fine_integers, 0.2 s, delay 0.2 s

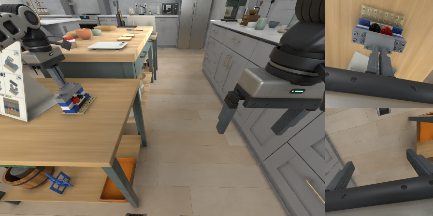R 291 -179 162, 0 0 -100, 0 100 0, 110. L 547 430 125, 0 0 -100, -100 -3 0, 4. Base. Camera 125 2 355, 76 2 -65, 3 -100 0
29094,-17926,16152,1,31416,1,11000,54739,43001,12550,22495,-21913,-5,442,0,0,0

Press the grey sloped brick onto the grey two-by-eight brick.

29095,-17920,16142,2,31415,1,11000,54723,43045,10962,22501,-21892,-24,721,0,0,3
